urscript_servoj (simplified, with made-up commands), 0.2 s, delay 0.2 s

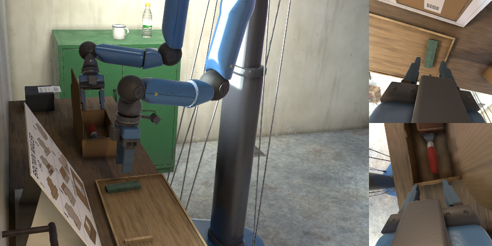R joints 19 -3 100 31 -101 -95, 414 -215 73, 8 50 -86, 99 -17 0, 60. L joints 13 8 96 0 -98 -18, 490 310 88, 9 2 -100, -8 -100 -3, 50. Torso joints 783. Base. Camera 943 1462 708, -45 -81 -37, -88 47 6
right: servoj([0.3389, -0.0591, 1.7525, 0.5378, -1.7651, -1.6566])
right: rq_move(93)
left: servoj([0.2237, 0.1343, 1.6712, -0.0036, -1.7186, -0.3097])
left: rq_move(119)
set_torso([0.783])
set_base([0.000, 0.000, 0.0000])

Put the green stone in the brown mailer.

right: servoj([0.3275, -0.0645, 1.7371, 0.5210, -1.7417, -1.6551])
right: rq_move(92)
left: servoj([0.2071, 0.1805, 1.4872, -0.0310, -1.6505, -0.2877])
set_base([0.000, 0.000, -0.0004])
